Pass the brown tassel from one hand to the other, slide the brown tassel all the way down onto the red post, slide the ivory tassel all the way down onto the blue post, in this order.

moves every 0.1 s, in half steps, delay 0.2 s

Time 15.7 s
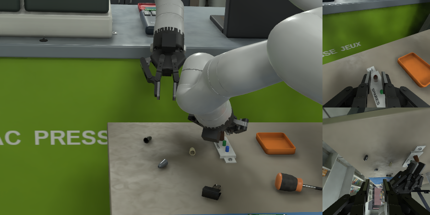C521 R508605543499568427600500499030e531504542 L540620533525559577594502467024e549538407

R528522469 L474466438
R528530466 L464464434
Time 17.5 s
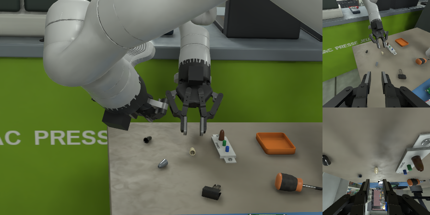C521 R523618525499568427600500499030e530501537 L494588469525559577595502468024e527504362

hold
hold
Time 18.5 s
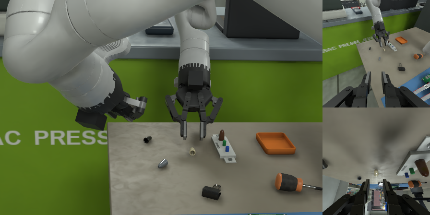C521 R523621523499568427600500499030e529502537 L487584461525559577594502467024e524504358

R498516496
R500510497
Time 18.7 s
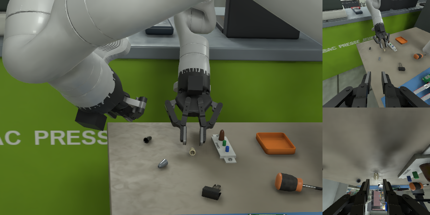C521 R523624522499568427600500499030e528504538 L487584461525559577594502467024e524504358

hold
hold
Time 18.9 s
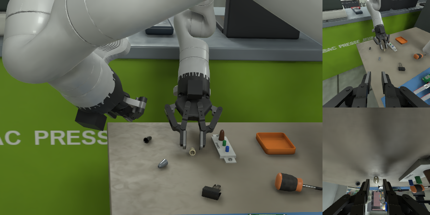C521 R523626522499568427600500499030e527505538 L487584461525559577594502467024e524504358

R500500500500500500470
hold
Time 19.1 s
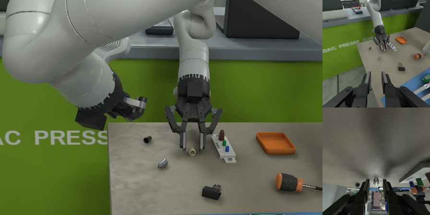C521 R523626521499568427600500499030e527505538 L487584461525559577594502467024e524504358

hold
hold
hold
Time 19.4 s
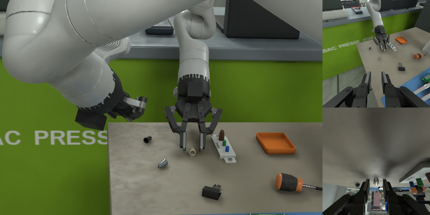C521 R523626521499568427600500499029e527505538 L487584461525559577594502467024e524504358

hold
hold
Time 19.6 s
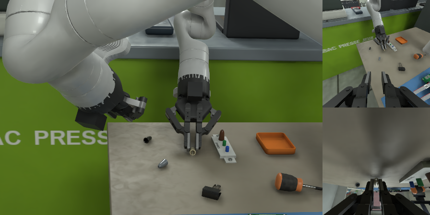C521 R523626521499568427600500499011e527505538 L487584461525559577594502467024e524504358

R500496500
R500490500503500500500
R499484502513502500500
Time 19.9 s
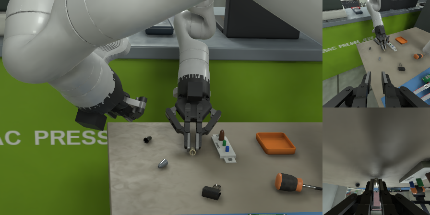C521 R523626521499568427600500499011e527505538 L487584461525559577594502467024e524504358

R499482502525504496500
R500480503535504493500
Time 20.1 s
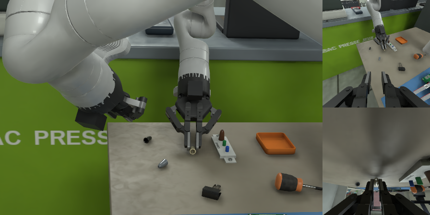C521 R523625521499569427600500499011e527504538 L487584461525559577594502467024e524504358

R502478501538504493500
R503474502539504494500
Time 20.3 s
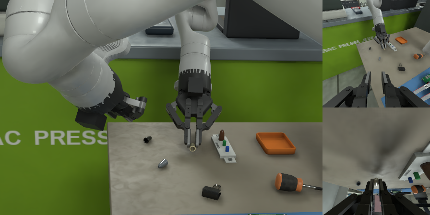C521 R523624522499575433600499497011e528498532 L487584461525559577594502467024e524504358

R504474501540504493500
R508476499539506491500
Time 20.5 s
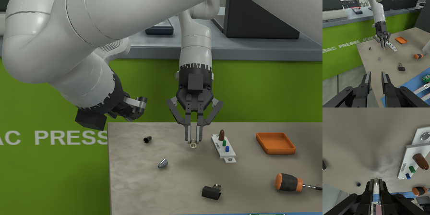C521 R523621522500583444600497495011e530490522 L487584461526559577594502467024e524504358

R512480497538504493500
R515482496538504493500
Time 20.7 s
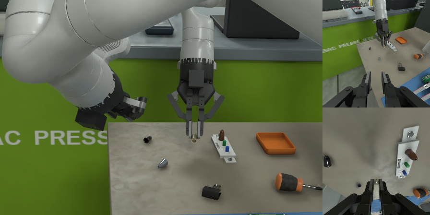C521 R523618522500590457600496492011e533483511 L487584461526559577594502467024e524504358

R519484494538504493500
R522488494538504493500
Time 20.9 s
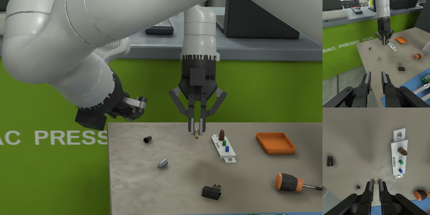C521 R525616522502595470599495489011e537477500 L487584461526559577594502467024e524504358

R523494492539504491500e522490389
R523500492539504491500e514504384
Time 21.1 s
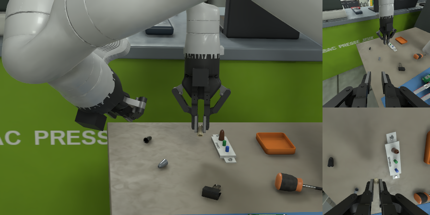C521 R527614521504599484599494487011e541473490 L487584461526559577594502467024e524504358

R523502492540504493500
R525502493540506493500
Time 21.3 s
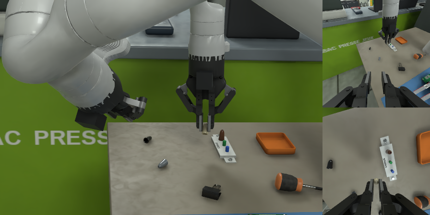C521 R529614520506600497599493484011e544471479 L487584461526559577594502467024e524504358

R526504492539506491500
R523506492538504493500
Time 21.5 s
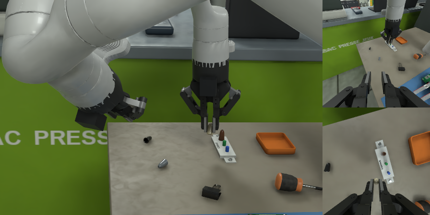C521 R532614520509599512598494481011e545472467 L487584461526559577594502467024e524504358

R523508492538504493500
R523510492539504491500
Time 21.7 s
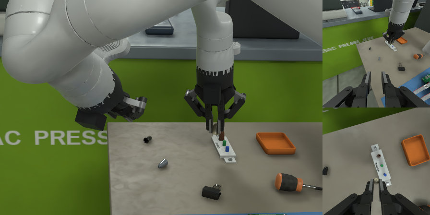C521 R535614519512596525597494478011e546476453 L487584461526559577594502467024e524504358

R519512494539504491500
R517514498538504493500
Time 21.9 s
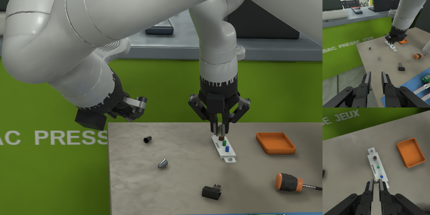C521 R537615518514591538597495475011e546484438 L487584461526559577594502467024e524504358

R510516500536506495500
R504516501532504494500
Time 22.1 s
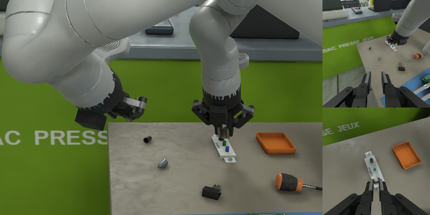C521 R540616517518584551596496473011e547496421 L487584461526559577594502467024e524504358

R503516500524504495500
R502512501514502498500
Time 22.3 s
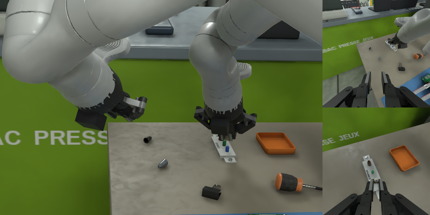C521 R541617517520576562596499471011e549512408 L487584461526559577594502467024e524504358

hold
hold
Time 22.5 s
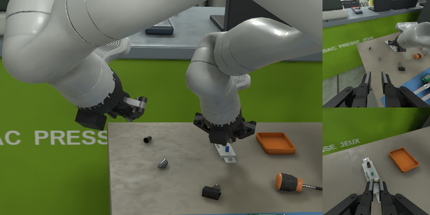C521 R541619517522569569595500469011e552524401 L487584461525559577594502467024e524504358

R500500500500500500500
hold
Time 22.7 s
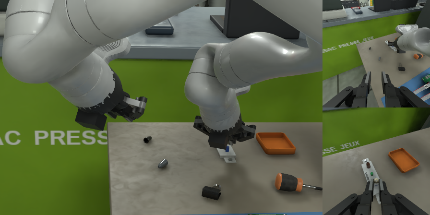C521 R541620517523567571595500469011e552527399 L487584461525559577594502467024e524504358

hold
R500500500494500501500
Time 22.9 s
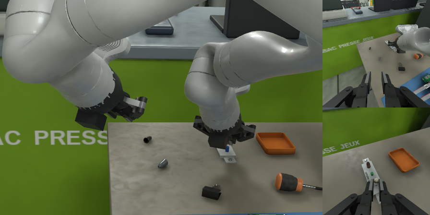C521 R541620517523567571595500469011e552527399 L487584461525559577594502467024e524504357

R500502500486498502500
R502504501479498505500
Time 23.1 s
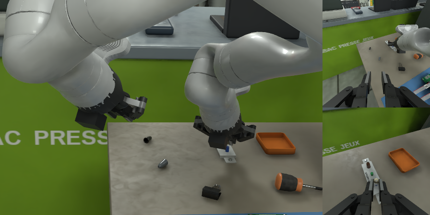C521 R541620517523567571595500469011e552527399 L487584461525559577594502467024e524504357

R502504501479498505500
R500504500485498504500
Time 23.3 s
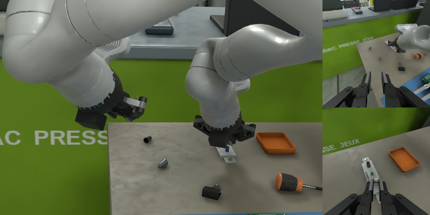C521 R541620517522570568595499470011e550522402 L487584461525559577594502467024e524504358

R500506500
R500508500
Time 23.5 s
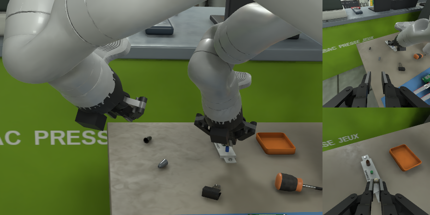C521 R541621518520576562596498471011e547513409 L487584461525559577594502467024e524504357

R500508500
R500510500
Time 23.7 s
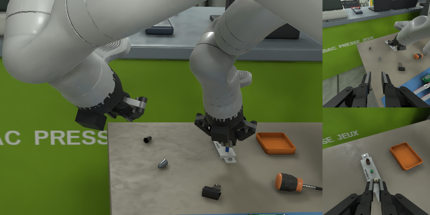C521 R541621517519578560596498471011e546510412 L487584461525559577594502467024e524504357

R500510500
R500508500
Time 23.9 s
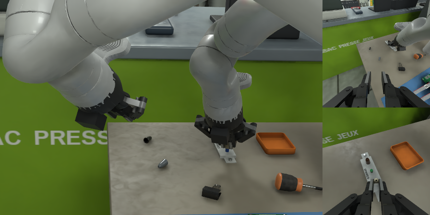C521 R541622517519578560596498471011e545511411 L487584461525559577594502467024e524504358

R500508500
R500506500
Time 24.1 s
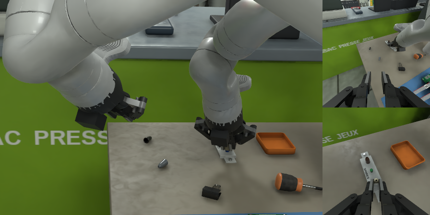C521 R541623518519578560596498471011e544512411 L487584461525559577594502467024e524504358

hold
hold
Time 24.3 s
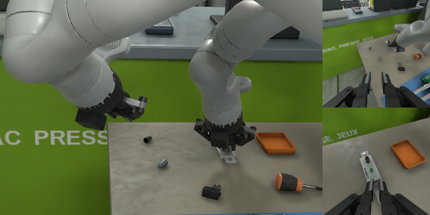C521 R541624517520578560596498471011e544512412 L487584461525559577594502467024e524504358

R500502500500500500513
hold
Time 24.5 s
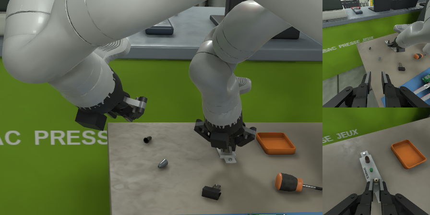C521 R541624518520578560596498471011e544512411 L487584461525559577594502467024e524504358

hold
hold
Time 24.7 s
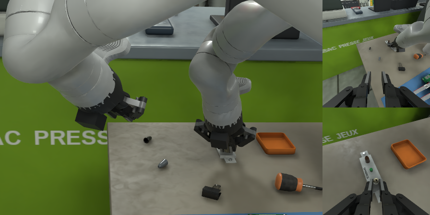C521 R542624517520577560596498471020e544512411 L487584461525559577594502467024e524504358

R498498499
R497486498
